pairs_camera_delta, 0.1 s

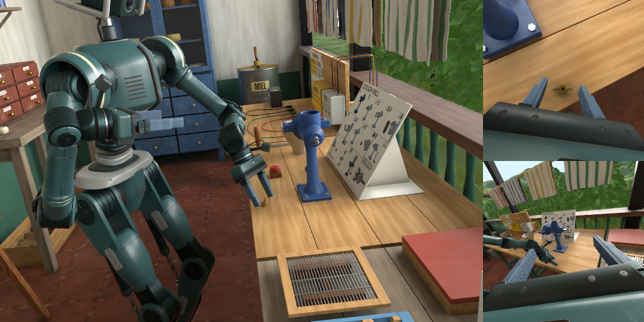R -161 -91 935, 85 -13 51, 53 22 -82, 110. L 64 108 1295, 45 89 5, -59 34 -73, 60. Base. Camera 560, -11 -94 -33

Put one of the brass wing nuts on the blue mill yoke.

R: position x=+0 y=+0 z=+0 | L: position x=+2 y=+8 z=+1 rotation rx=+0.0 ry=+0.1 rz=+0.0 | base forward=+0 left=+0 turn_left=+0.0
